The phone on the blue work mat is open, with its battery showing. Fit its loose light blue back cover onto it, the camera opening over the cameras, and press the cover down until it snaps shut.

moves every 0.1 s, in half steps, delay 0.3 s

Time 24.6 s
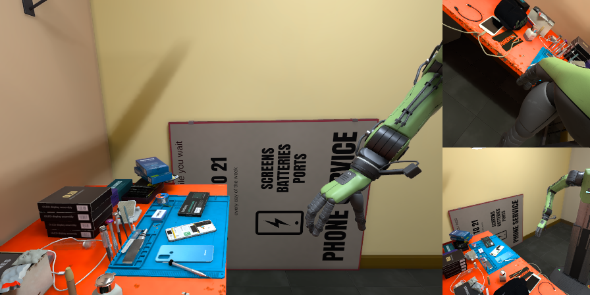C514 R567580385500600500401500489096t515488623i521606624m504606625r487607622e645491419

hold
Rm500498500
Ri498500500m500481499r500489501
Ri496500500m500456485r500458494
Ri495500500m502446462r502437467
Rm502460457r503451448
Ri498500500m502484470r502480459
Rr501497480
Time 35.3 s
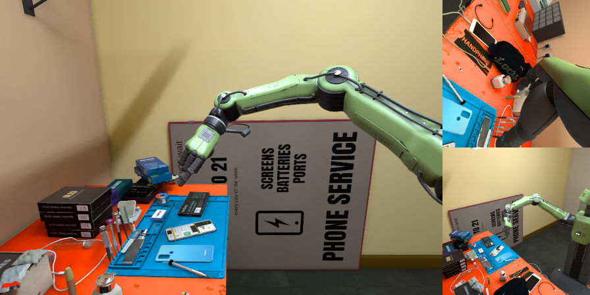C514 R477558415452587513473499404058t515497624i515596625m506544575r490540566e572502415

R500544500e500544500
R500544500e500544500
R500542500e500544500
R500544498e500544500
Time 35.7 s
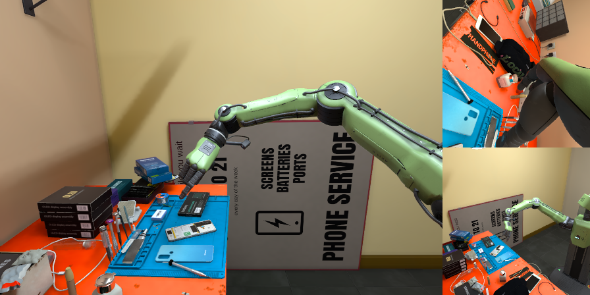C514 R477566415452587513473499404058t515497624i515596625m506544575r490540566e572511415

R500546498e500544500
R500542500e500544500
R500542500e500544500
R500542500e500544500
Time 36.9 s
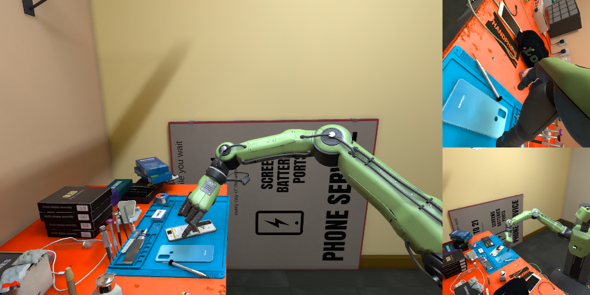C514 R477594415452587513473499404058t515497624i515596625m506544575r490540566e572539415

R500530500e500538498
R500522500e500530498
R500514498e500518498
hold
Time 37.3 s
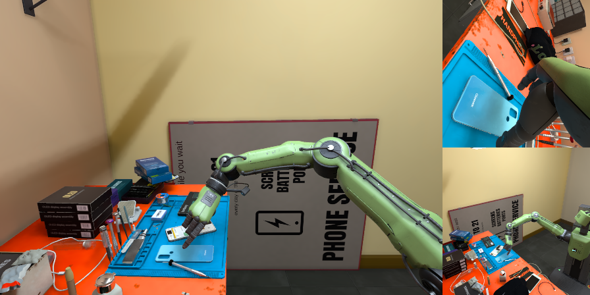C514 R477603415452587513473499404058t515497624i515596625m506544575r490540566e572547415

hold
hold
hold
R498510500
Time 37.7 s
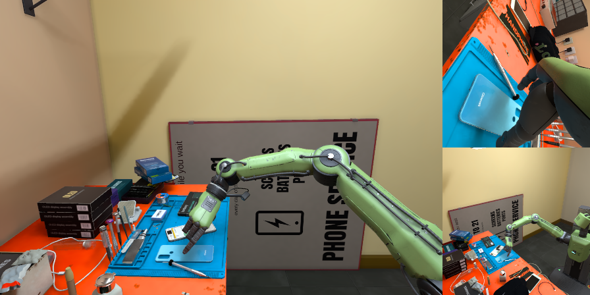C514 R477606415452587513473499404058t515497624i515596625m506544575r490540566e572551415

R494518499501502502500
R495524497
R497524497501502502500
R497522497501502502500
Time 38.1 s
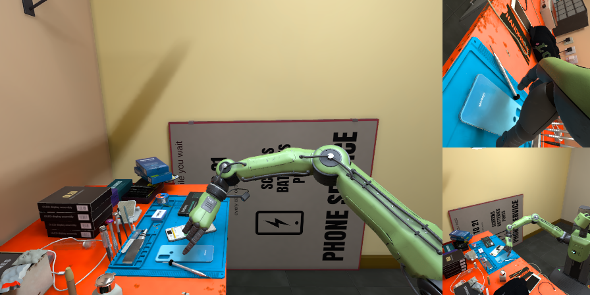C514 R477607415452587513472499404058t515497624i515596625m506544575r490540566e572551415

R499522498
R500520498500502502500
R500516500
R500512500
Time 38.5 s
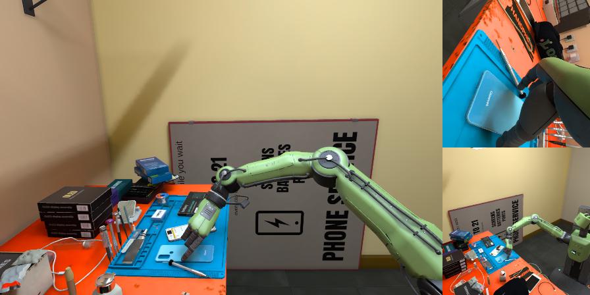C514 R476611415451586515471500404058t515497624i515596625m506544575r490540566e572553416

R500508500
hold
hold
Rt500505500i500494500
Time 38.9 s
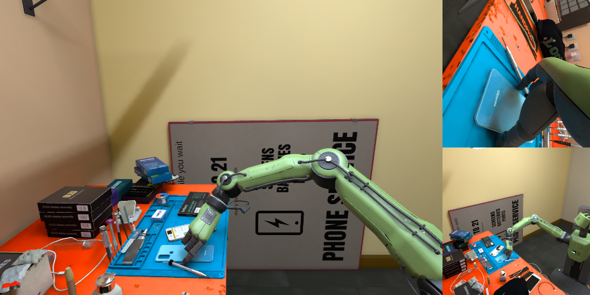C514 R476615415450585515470499405059t515497624i515596625m506544575r490540566e572554417

hold
Rt500506500i500494500
Rt501506500i500493500
Rt501506500
Rt501503501i500497501
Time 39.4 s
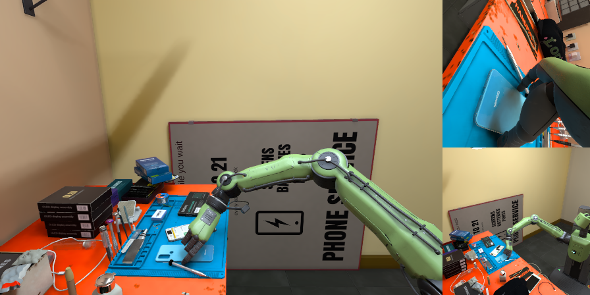C514 R476615415450585515470500405054t514499624i515592625m506544575r490540566e572554417

Rt501504501i500497501m500500498r500500499
Rr500500498
Ri501497500m500500497r500500497
hold
hold
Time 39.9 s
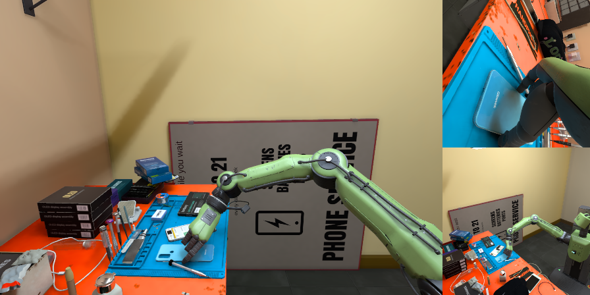C514 R476615415450585515470499405051t514501624i514590625m506544573r490540566e572554417

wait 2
R500492500e500490500
R500478500e500476500
R500464500e500464500
R500466498t501502500i500498500e500464500
R500480500t501499500i500499500m500500503r500500503e500478500
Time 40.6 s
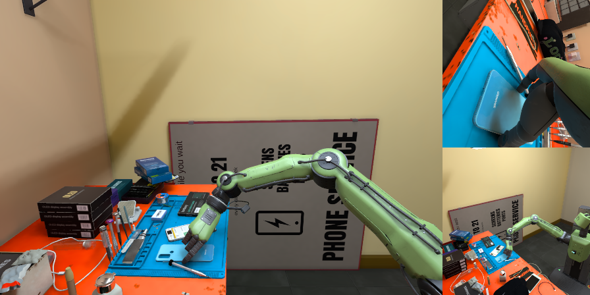C514 R476614415450585515470499405051t514501624i515590625m506544571r490540563e572554417

Rt500503500i500495500
R500500500i500495500
R500500500i500495500
Rt500503500i500495500
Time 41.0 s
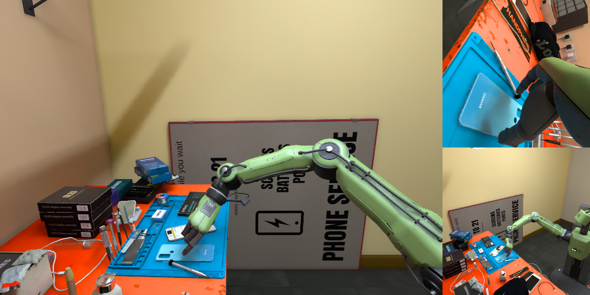C514 R476608415450585515470499405046t515504625i515586625m506544572r490540564e572547417

Ri500495500
Rt500503500i500495500
Rt500503500i500495500
Rt500503500i500495500
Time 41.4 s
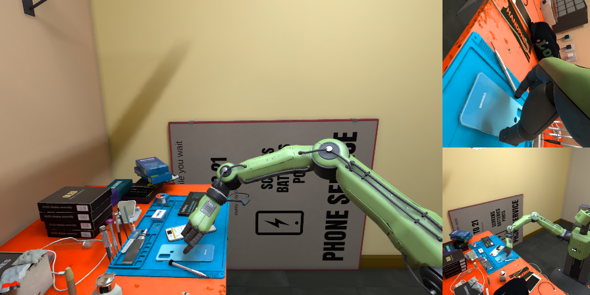C514 R476608415450585515470499405040t515507625i515580625m506544574r490540566e572547417

Rt500504500i499495500
Rt500504500i499495500
Rt500505500i500495500
Rt500505500i500494500
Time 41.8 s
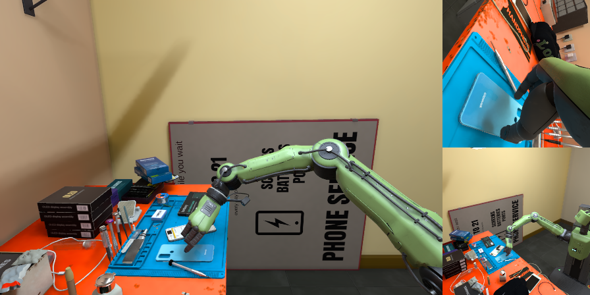C514 R476608415450585515470499405033t515511625i516574625m506544574r490540566e572548417

Rt500505500i500494500
Rt500505500i500494500
Rt500506500i500494500
Rt500506500i501494500
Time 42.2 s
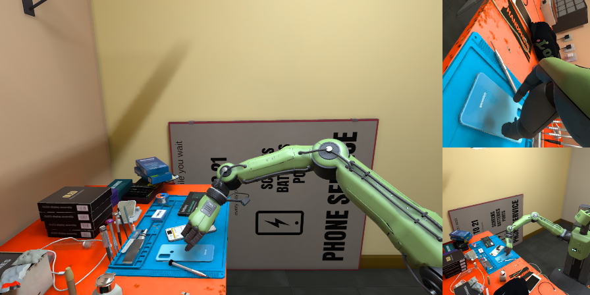C514 R476608415450585515470499405024t515516625i515568626m506544574r490540566e572548417

Rt500506500i501494500
Rt500506500i501494500
Rt500506500i501494500
Rt500506500i501494500
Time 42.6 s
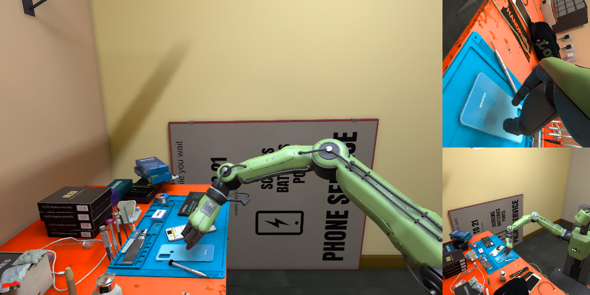C514 R476608415450585515470499405014t515523625i515560626m506544574r490540566e572548417

Rt500506499
Rt500505500i500499500
Rt500495500i498519501
Rt500485500i498525500
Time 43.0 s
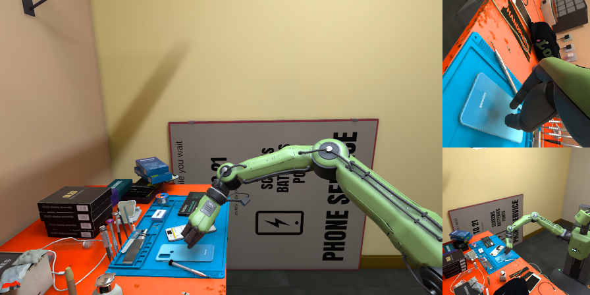C514 R476608415450585515470499405003t515530625i517554626m506544574r490540566e572547417

Rt500477500i499528499
Rt500474500i499526499
Rt500477500i500522500
hold
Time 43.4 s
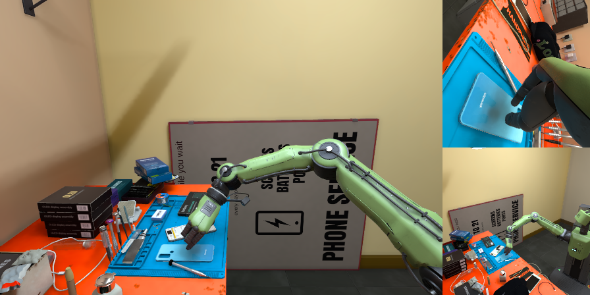C514 R476608415450585515470499405012t515528625i516566627m506544574r490540566e572547417

Ri500506499
hold
hold
hold
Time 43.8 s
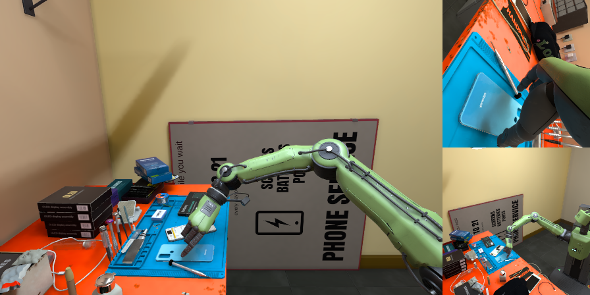C514 R476608415450585515470499405056t515499625i515595626m506544574r490540566e572547417

R502506500
R504512501500498502500
R506516501
R504516501
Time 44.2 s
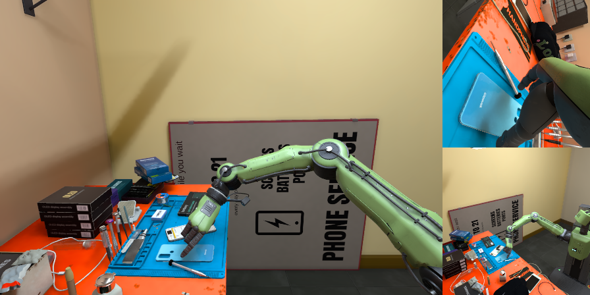C514 R476608415450585515470499405059t515497625i515597625m506544574r490540566e572547417

R504516501
R502516500
R502516500
R502512499502500500500
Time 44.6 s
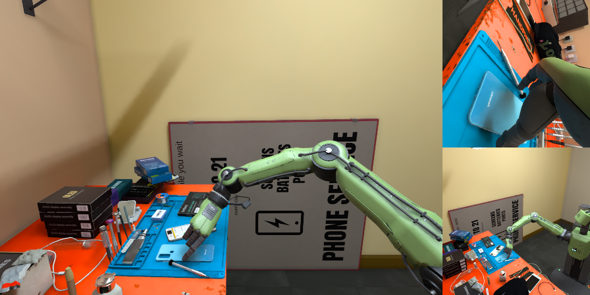C514 R477611415449585514471499404059t515497625i515597625m506544574r490540566e573549418

R500508498e501502502
R500504498
hold
R500502502
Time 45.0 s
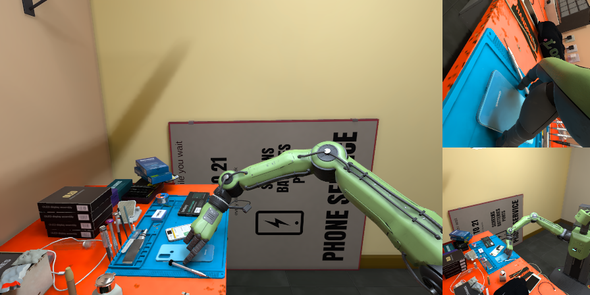C514 R477614415449585515471499404059t515497625i515597625m506544574r490540566e573550419

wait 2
Rt500504499i500494500
Rt500504500
Rt500505500i500494500
Rt501506500i500493500
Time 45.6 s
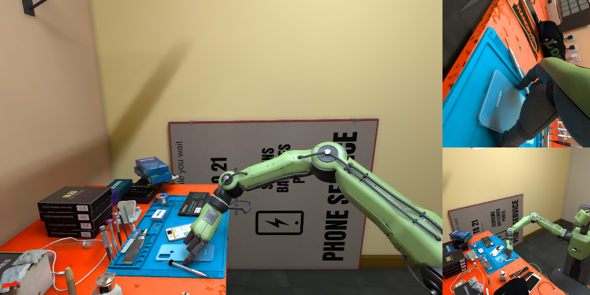C514 R477615415449585515471500404059t515496625i515597625m506544574r490540566e573550419

Ri500493500
Rt501506500i500493500
Rt502504501i501496501m500500499r500500499
hold
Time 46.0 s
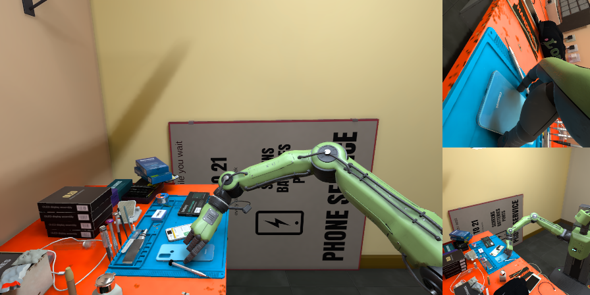C514 R477615415449585515471500404053t514499624i514591625m506544574r490540566e573550419

Rm500500498r500500498
hold
hold
R500502498497502495500
R501500496496506489500
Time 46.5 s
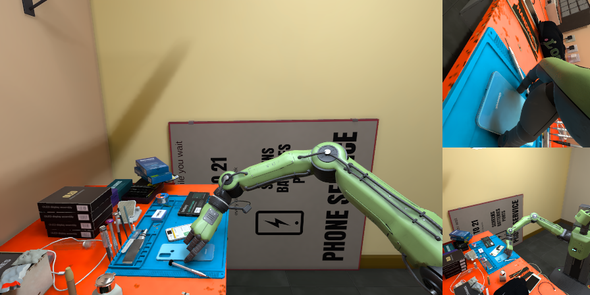C514 R477615415449585515471499404051t514500624i514589625m506544572r490540564e573550419

R501500496495508485500
R503500495494510482500
R503500495492512480500
R503500495491514479500
R503500495490516481500
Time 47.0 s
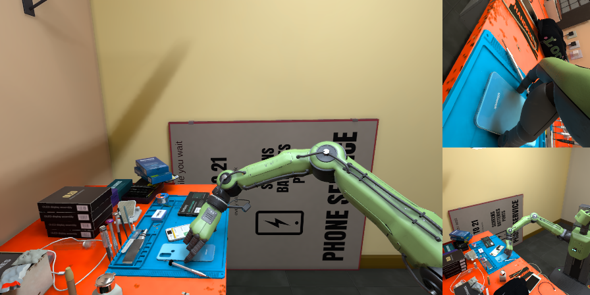C514 R478614415455588515468499405051t514500624i515589625m506544572r490540564e571549417

R505500497492516482500
R505500497492514482500
R505500497492514484500
R505502495493514488500
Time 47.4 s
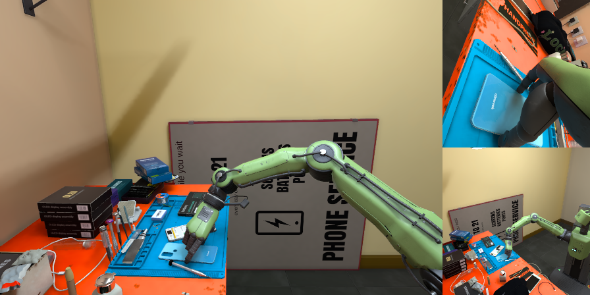C514 R479614414468594513459499409051t514500624i515589625m506544572r490540564e568548414

R503502497493512488500
R503502497494510490500
R502502499496508493500
hold
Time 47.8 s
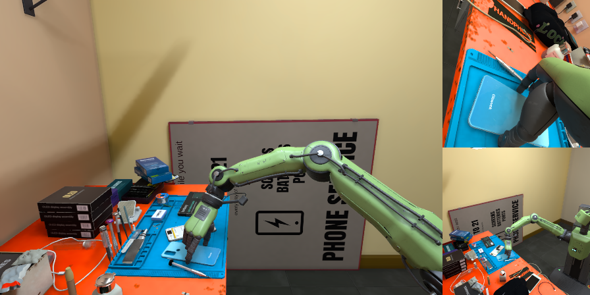C514 R480614413481598510450499414051t514500624i515589625m506544572r490540564e566547412

hold
hold
R500502500498502500500
R500504500499504498500
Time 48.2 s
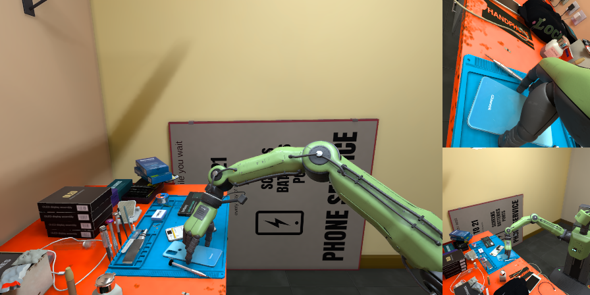C514 R481614413486599508445499417051t514500624i515589625m506544572r490540564e565548412

R500504502499504498500
R501506502497506495500
hold
R500506502499504498500
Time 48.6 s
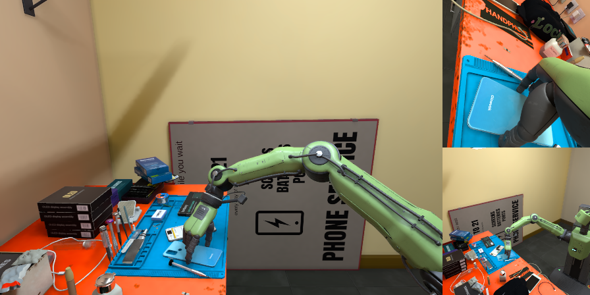C514 R481614413487599508443499418051t514500624i515589625m506544572r490540564e565548412

R500506502499504498500
hold
hold
R500504502500500500500t503502500i499497500m500500499
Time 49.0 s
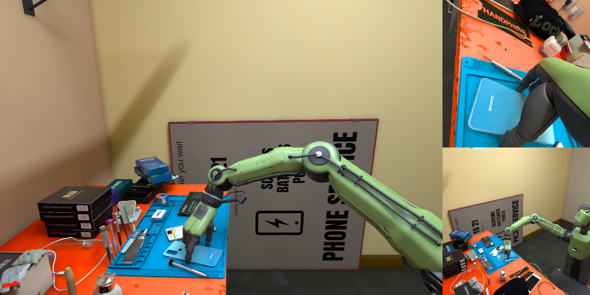C514 R481614413489599507441499419051t512501624i515590625m506544572r490540564e564548412

R500502502t501501500i500499500m500500499
R498500501501500502500t500499500i500501500m500500501
R498498501503496505500t500497500i501502500m500500501
R495496503506490510500t499496500i500503500
R493496503509486514500t500497500i500505500
R493498503510484517500t502499500m500500501r500500501
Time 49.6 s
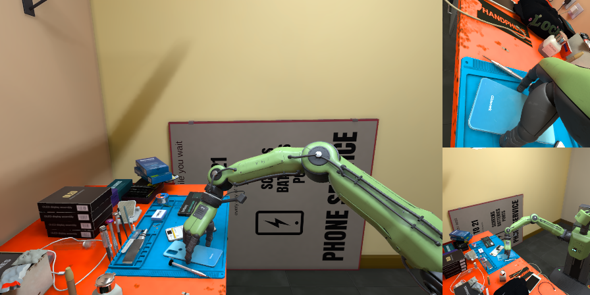C514 R481614413490599507441499420051t513501624i515591625m506544572r490540564e564548412

R493502504512482517500
R495504503509486514500t502500500m500500501r500500502
R496504501506490510500i500499500m500500501
R498504500503496505500
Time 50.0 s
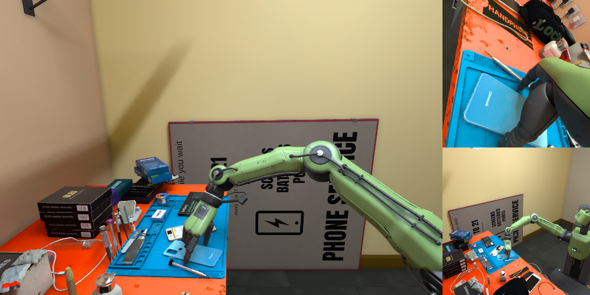C514 R480614414480597511448499415058t513497624i515596625m506544573r490540564e566548412

R498502500501498502500
R500502500
hold
hold
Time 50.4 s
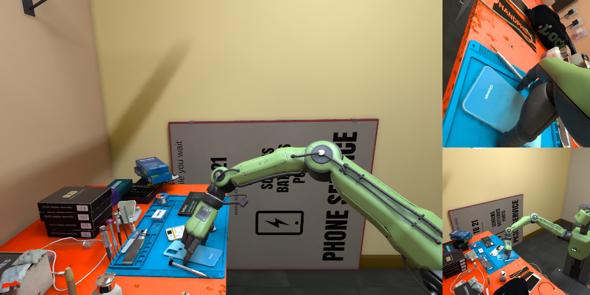C514 R479614414472595514455500411058t515497624i515596625m506544574r490540566e567548413

Rt500507500i500494500
hold
Ri500494500
Rt501507500i500493500
Rt501507500i500493500
Rt501507501i500498501
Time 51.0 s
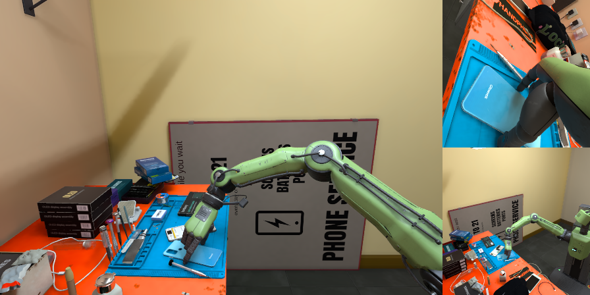C514 R479614414471595514455500411053t514500624i515592625m506544574r490540566e567548413

Rt501504501i500496501r500500499
Rt501504501m500500499r500500498
Rm500500498
R500504500
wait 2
R500500500
R500496500
R500494500499502498500
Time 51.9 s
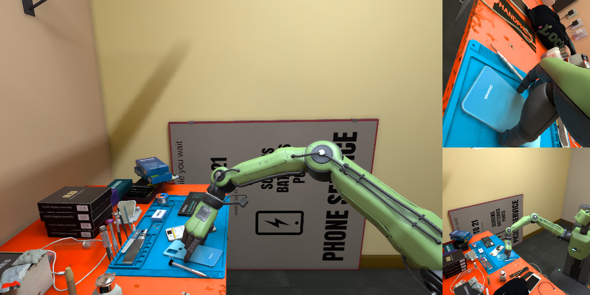C514 R479614414471595514455500411049t514503624i514589625m506544572r490540564e567548413

R502494500497502495500
R508496502494506490500t500503500m500500499r500501499
R512500503491508486500
R515502506490510481500r500500499
R518504504488512481500
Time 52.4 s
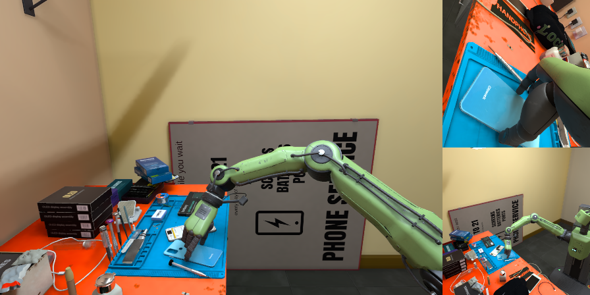C514 R479613415474596513454499411045t515505625i515586626m506544572r490540564e567547413

R519504507488514481500
R519506507488512481500i501497500
R519506507490512483500
R517506506491510486500
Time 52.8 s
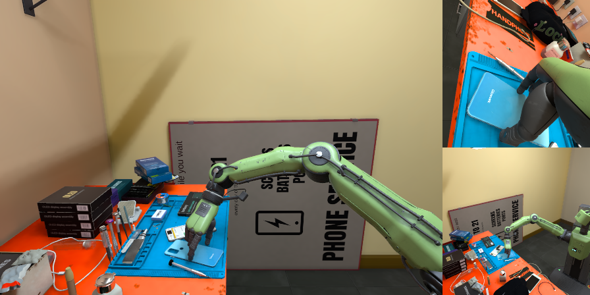C514 R483613415487599507447499415045t515507625i514589625m506544571r490541563e565548413

R513506505493508488500
R509506504496504491500
hold
hold
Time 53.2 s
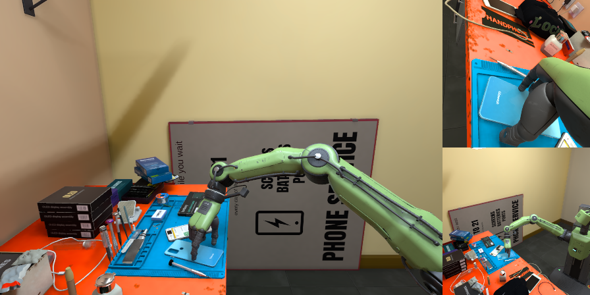C514 R487613416498600500440498420047t515507625i513595624m506544571r490541563e565550413

R500508502500500498500
hold
hold
hold
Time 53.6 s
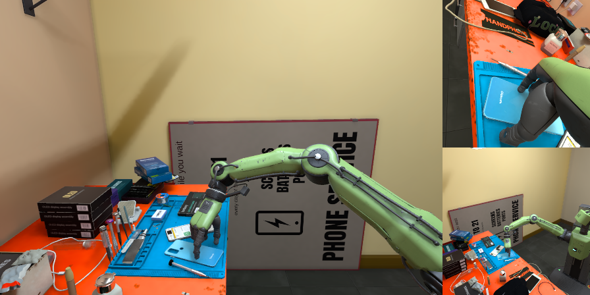C514 R488613416500600498439498421046t515507625i514591625m506544571r490541563e565550414

Rt500501500
hold
hold
hold
Ri501496500
hold
hold
Rt500501500i501495501
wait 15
R498502501i501496500
R496496499t500497500i501500500m500500501r500500501
R497492497502498499500t500492500i501506500m500500502r500500503
R497490493504494501500t500490500i500509500m500500503
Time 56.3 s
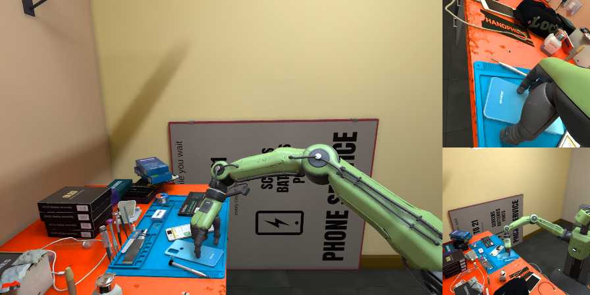C514 R488613416500600498439498421043t515508625i514588625m506544571r490541563e565550414

R498492489505486505500
R498498483506480510500
R498502483506480510500
R497504485506484508500
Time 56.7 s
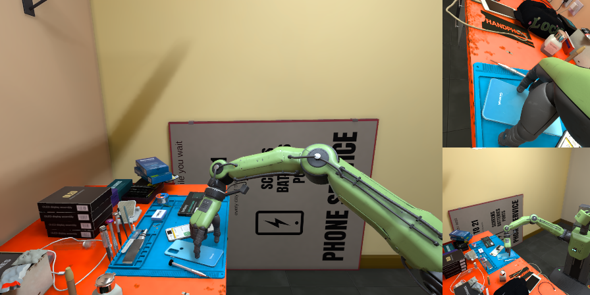C514 R488612416500600499440499420052t515501625i515593625m506544573r490540565e565549413

R498508491503490505500
R499512496
R500514498500500502500
R500512498
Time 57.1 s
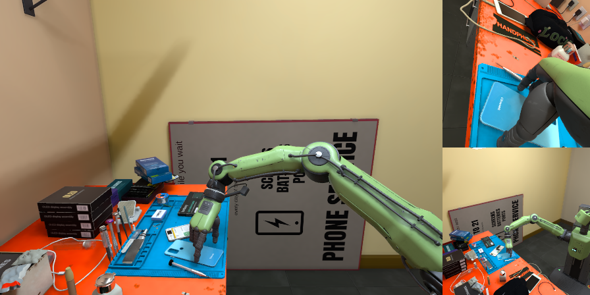C514 R487612413494600503451500413057t515498625i515595625m506544574r490541566e565548412

R500506500
hold
hold
Rt500504500i500495500
